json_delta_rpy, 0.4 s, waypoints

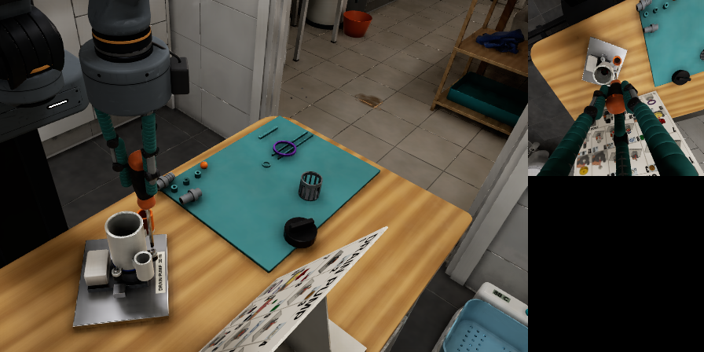R 454 81 240, -2 2 -100, -40 92 2, 31. Base. Camera 880 -180 672, -47 60 -65, 74 67 8

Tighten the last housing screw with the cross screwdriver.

{"arm": {"position": {"x": -0.4, "y": 0.0, "z": -1.8}, "rotation": {"roll": -1.1, "pitch": -0.7, "yaw": 0.0}, "grip": 0.14}}
